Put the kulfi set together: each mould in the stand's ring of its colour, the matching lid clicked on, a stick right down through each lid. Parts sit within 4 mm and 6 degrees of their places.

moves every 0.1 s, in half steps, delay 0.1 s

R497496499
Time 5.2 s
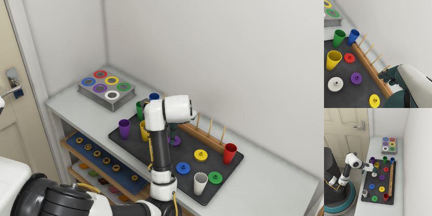C542 R518687427500600500528500596096t515488623i521606624m504606625r487607622l472604602e505703358

hold
Ri501500500r500489501l500498501
Ri502500500m501500500r500458494l502476507
Rm502500500r502436467l506446496
Rm502500500r503448447l507438468
Ri501500500r502476454l504461454
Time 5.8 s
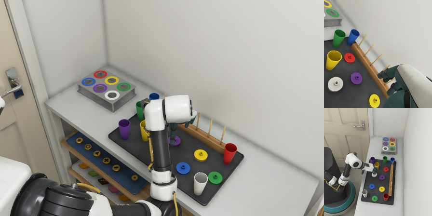C542 R519687427500600500528500596096t515488623i523605624m505606625r488552604l476565606e505703358

Rr501496475l502487462
Rr500500493l500501484
Rl501500495
R496490498r500500498
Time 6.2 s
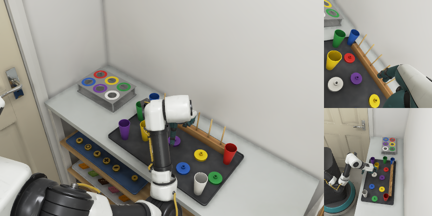C542 R519687427500600500528500596096t515488623i524605624m506606625r490540568l478539562e505703358

R496476498l500500498e501480494
R497458499e498462494
R496446500502500499500l500500499e498450497
R494446499e498452501
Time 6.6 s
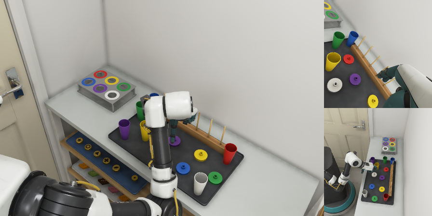C542 R519681427500600500528500596096t515488623i524605624m506606625r490540566l478539560e504696359

R497454499e499456498
R498460501e498460494
R498462501e500458493
R497466499e500462488
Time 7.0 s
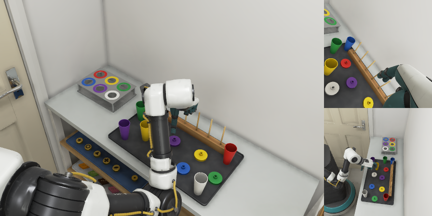C542 R518671427500600500529500596096t515488623i524605624m506606625r490540566l478539560e503687360

R496482500e498476485
hold
hold
hold
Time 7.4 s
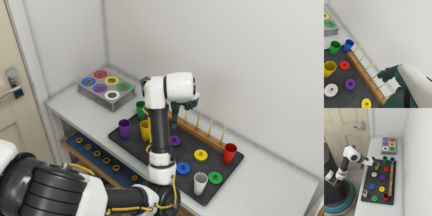C542 R518669427500600500528500596096t515488623i524605624m506606625r490540566l478539560e502684358

hold
hold
R499494498
R507496503500502500500
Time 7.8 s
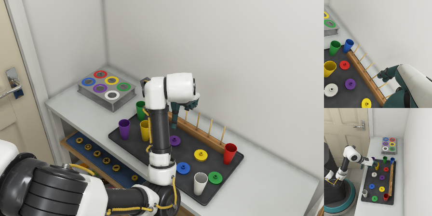C542 R518669427500600500528500596096t515488623i524605624m506606625r490540566l478539560e502684358

R519500512500506500500
R533502519501508502500
R546504523501510502500
R558506525501512502500
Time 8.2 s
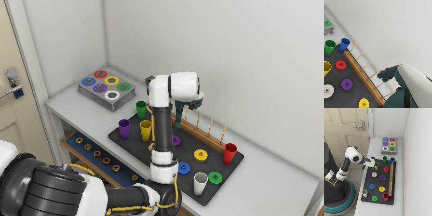C542 R525669430499600500533500594096t515488623i524605624m506606625r490540566l478539560e504682359

R569508527500516500500
R580510525500518500500
R582514521502518499500
R587516514502518499500
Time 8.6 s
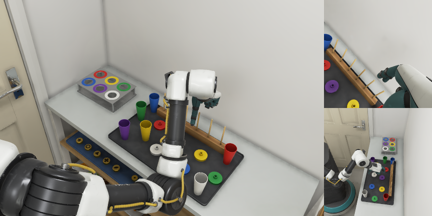C542 R541672436498600500544501590096t515488623i524605624m506606625r490540566l478539560e507677361

R588518508501518497500
R587518502501518497500
R577518498501518497500
R567516493500516496500
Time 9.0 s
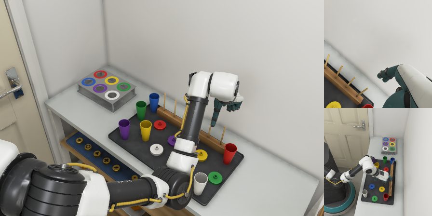C542 R560677438498600501555501583096t515488623i524605624m506606625r490540566l478539560e511672362

R556514491500512496500
R541510490501508497500
R528504492499506498500
R513500494499504498500
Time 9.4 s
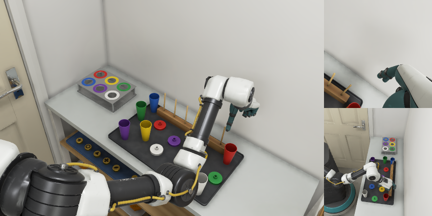C542 R572681436499600500562500578096t515488623i524605624m506606625r490540566l478539560e513670363

hold
hold
hold
hold
hold
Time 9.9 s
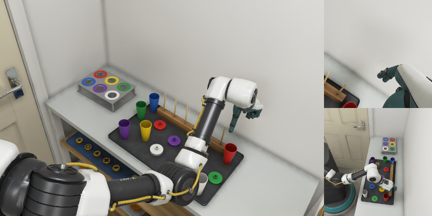C542 R574681436500600500563500578096t515488623i524605624m506606625r490540566l478539560e513670363

R493494497
R493492497
hold
hold
hold
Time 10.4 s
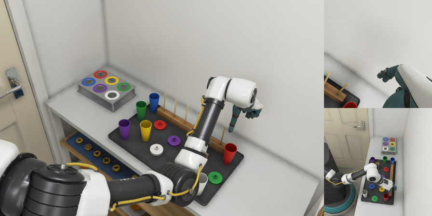C542 R573681436500600500563500578096t515488623i524605624m506606625r490540566l478539560e513670362

R499512498t500509501i500488501m500491500
R501532497t500512501i500485501m500488500
R499554498t500512501i500487500m500488500
R497570499t500512500i500489500m500488500
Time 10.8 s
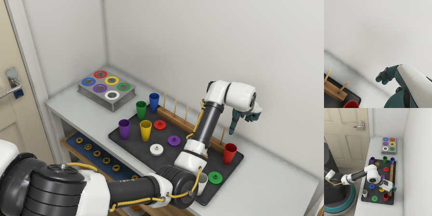C542 R574688436500600500563500578079t515499624i524591625m506595625r490540566l478539560e512672360

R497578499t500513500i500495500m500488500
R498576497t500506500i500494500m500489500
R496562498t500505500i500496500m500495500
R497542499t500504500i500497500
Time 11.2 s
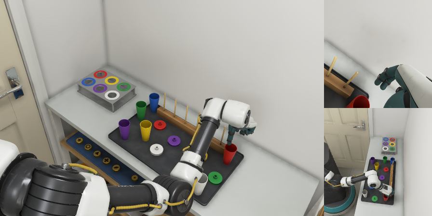C542 R574705435500600500563500578060t515509624i524584625m506583625r490540566l478539560e509678357

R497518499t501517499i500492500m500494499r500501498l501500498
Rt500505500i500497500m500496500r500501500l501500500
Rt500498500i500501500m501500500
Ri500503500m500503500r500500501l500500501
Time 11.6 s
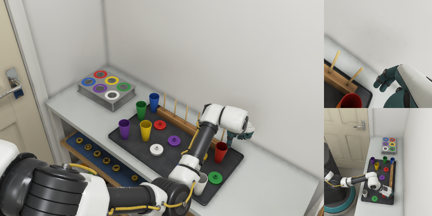C542 R574708436500600500563500578048t515517624i524579625m506579625r490541566l479539559e508679357

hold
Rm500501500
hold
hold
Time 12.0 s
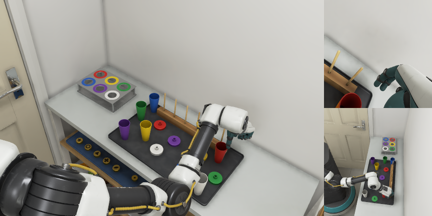C542 R574708436500600500563500578055t515512624i524581625m506582625r490540566l479539560e508679357

hold
R481496500
R464494504
R457496506
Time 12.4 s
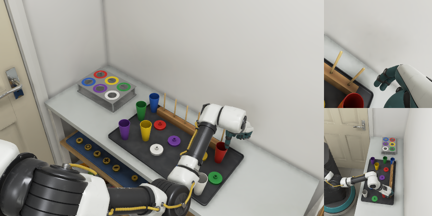C542 R570708436500600500563500578055t515512624i524581625m506582625r490540566l479539560e507681356

R460498504
R475498502
R491496501
hold
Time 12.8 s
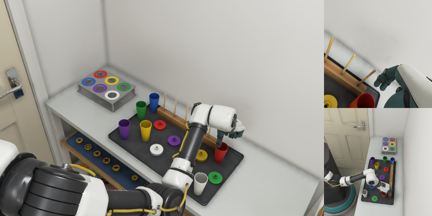C542 R565708437500600500563500578055t515512624i524581625m506582625r490540566l479539560e505683356

hold
R497522499
R498546497t500501500
R498552497t500506500i500497500m500498500r500500499l500500499
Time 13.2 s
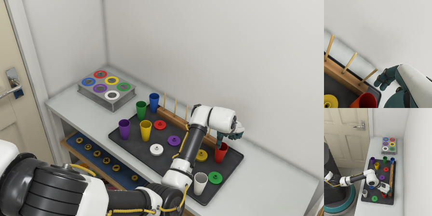C542 R565713437500600500563500578055t515512624i524581625m506582625r490540566l479539560e504684355

R497540499t500505500i500495500m500495500r500499500l501500500
R497524499t500503500m500494500r500499500l501500500
Rt500504500m500497500r500500499
Ri500495500m500496500r500501500l499500500
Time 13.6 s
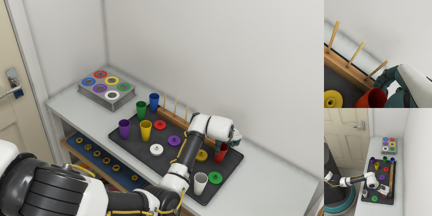C542 R565720437500600500563500578045t515517624i524577625m506577625r490540566l479539559e502686355

Rt500504500i500495500m500495500
Rt500504500i500495500r500500501
Rt500499500i500500499m500498500l501500500
R497494499t500505499i500498499
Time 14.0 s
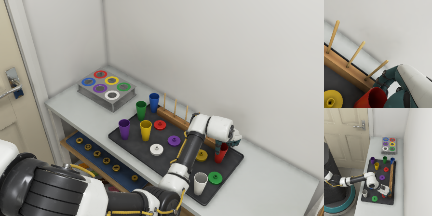C542 R565720437500600500563500578040t515518625i524573625m506574625r490540566l478539559e502686355

R497478499t500509498i500496499m500497499r500500497l501501498
R497456499502498499500t501513498i499495500m500496499l501500497
R496430500502494499500m500495498r500500497
R490412504500492500500i499494499m500494498r500500497l500500498
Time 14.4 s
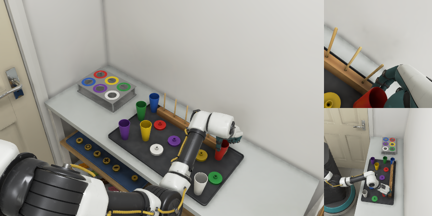C542 R565712437500600500561499579038t515521624i524573625m506574625r490540563l479539557e504684355

R484404512500490500500i500493499r500500497l500500498
R478406521500488500500l500500498
R471412533500486500500r500500497l501501498
R461420544500486500500
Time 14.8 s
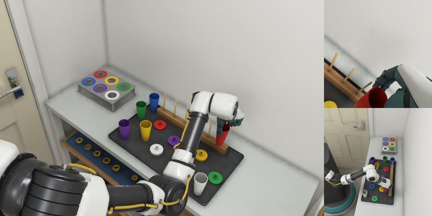C542 R561692442500600501554499584038t515520624i524572625m507573625r490540560l479539555e506678362

R451432553498486501500t501511498i499494499r500501497l500501498
R445448559498486501500
R444462564500488500500
R444474561502490499500r499501498l500501498
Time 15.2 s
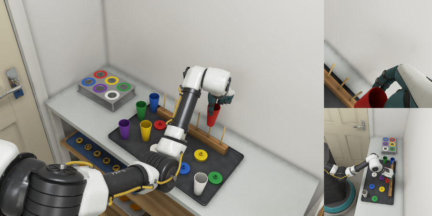C542 R550681455500600500546500589038t515520624i524572625m507573625r490541558l479540553e499671377

R452484552502492499500
R466492536500494500500
R481496519r500502499
hold
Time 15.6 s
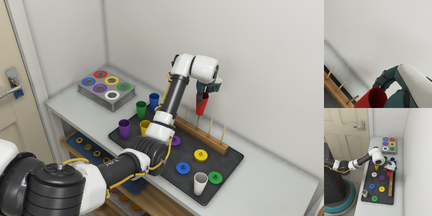C542 R543679464500600500541500591038t515520624i524572625m507573625r490542556l478542551e493668384

R496496498
hold
B500500501
B504503507
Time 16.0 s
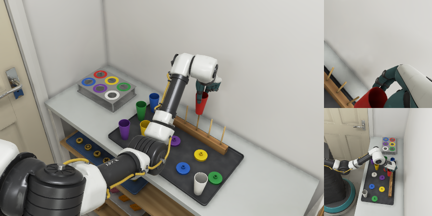C542 R543679464500600500541500591038t515520624i524572625m507573625r490543556l478542551e493668385

B512508520
B520514534
R493500511 B526520547
B532525557
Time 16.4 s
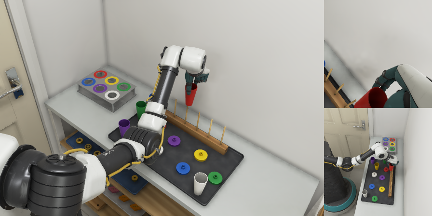C542 R527679485500600501532500595038t515520624i524572625m507573625r490543556l478542551e484668402

B536528565
B539530570
B539530572
B539530571
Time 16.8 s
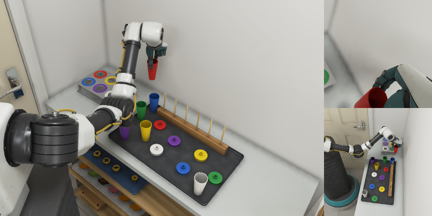C542 R484679527500600500512500599038t515520624i524572625m507573625r490543556l478542551e461668436

B536528567
B532525559
B527521549
B521516537
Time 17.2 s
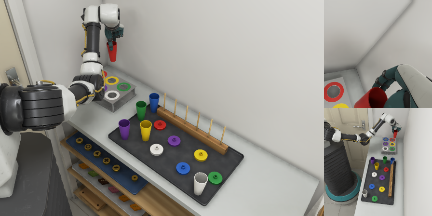C542 R440679555500600500493500600038t515520624i524572625m507573625r490543556l478542551e435669460

B513509523
B505503509
hold
hold
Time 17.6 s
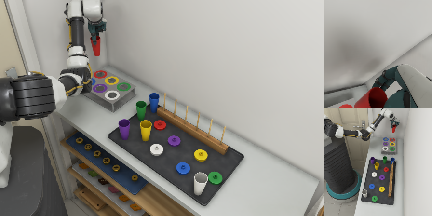C542 R430679559500600500489500599038t515520624i524572625m507573625r490543556l478542551e429669465

hold
hold
hold
hold
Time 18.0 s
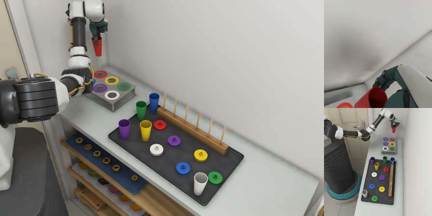C542 R430679559500600500489500599038t515520624i524572625m507573625r490543556l478542551e428668466

hold
hold
hold
R498516494
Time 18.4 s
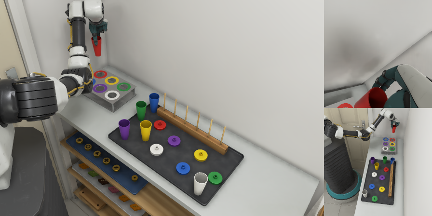C542 R431679559500600500489500599038t515520624i524572625m507573625r490543556l478542551e428668466

R499538491
R501554490
R502562492
R501566494t502511498i499494499
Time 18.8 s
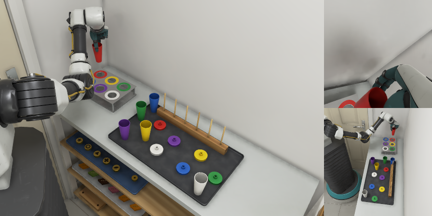C542 R431691558500600500489500599038t515520624i524572625m507573625r490543556l478542551e430675461

R500568496
R498568497
R498570497
R498566497
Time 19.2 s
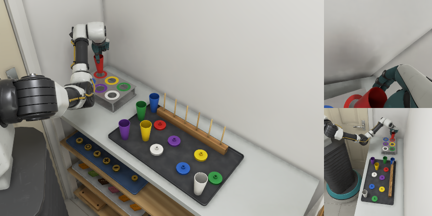C542 R431707558500600500489500599038t516520624i524572625m507573625r490543556l478542551e430680457

R498560497
R500546496
R501530497t501509498i499495499m500496499
R499514498t500503500i500498500m500499500
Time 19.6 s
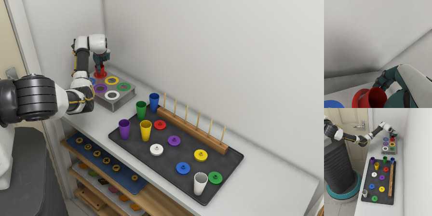C542 R431718558500600500489500599038t516520624i524572625m507573625r490543556l478542551e429682455

R498502497t500499500i500501500m500501500
R498496497t500497500i500503500m500503500
Rt500495500i500505500m500505500
Rt500492500i500509500m500508500r500498504l500500503
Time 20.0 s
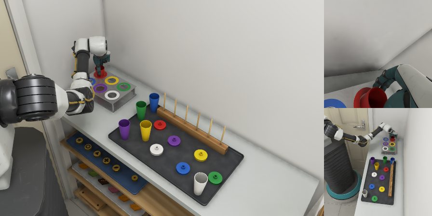C542 R431719558500600500489500599042t516518624i524574626m507575625r490543556l478542551e429683455

Rt499494500i500507500m500506500r500499504l500499503
Rt499497500r500498507l501498506
R499480498l500499504
R498460497r500500504l500500503
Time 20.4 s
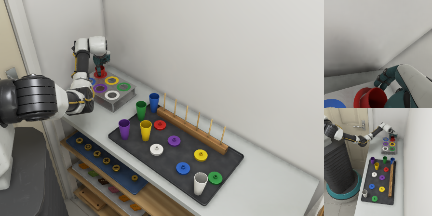C542 R431718558500600500489500599056t515511624i524582626m507582625r490541562l479540556e429682455

R492448479r500500502l500500502
R483446459r500500502
R480460449
R482480452r500500502l500500501
